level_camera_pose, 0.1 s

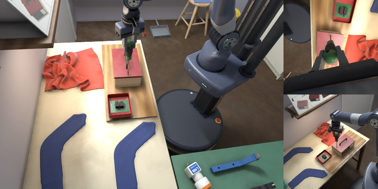R -10 562 683, -1 100 1, -84 -1 -54, 32. Base. Camera 843, 6 80 60, 100 -8 0
R497641421499600501416499446032 B500500500

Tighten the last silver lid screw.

R497641421499600500400499492000
